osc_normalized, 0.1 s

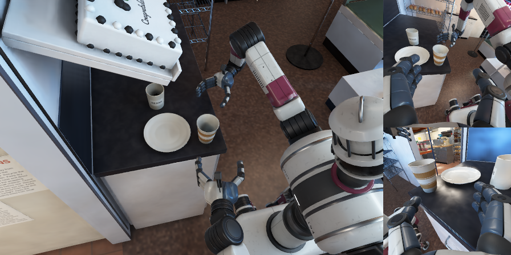R 312 -539 70, 73 65 -20, 66 -75 -3, 108, tips 0 -64 145, 23 61 147, 0 62 147, -23 62 147. L 404 -149 216, -26 -91 -32, -96 23 13, 107, tips 0 64 145, 23 -62 147, 0 -62 147, -23 -62 147. Camera 592 173 952, -15 -54 -83, -97 23 3

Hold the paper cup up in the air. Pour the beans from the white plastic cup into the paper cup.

[0.082, -0.118, -0.003, -0.001, -0.002, 0.012, -0.72, 0.000, 0.000, 0.000, 0.000, 0.000, 0.000, 0.000, 0.000, 0.000, 0.000, 0.000, 0.000, -0.008, -0.080, -0.094, -0.035, -0.016, 0.004, -0.71, 0.000, 0.000, 0.000, 0.000, 0.000, 0.000, 0.000, 0.000, 0.000, 0.000, 0.000, 0.000]
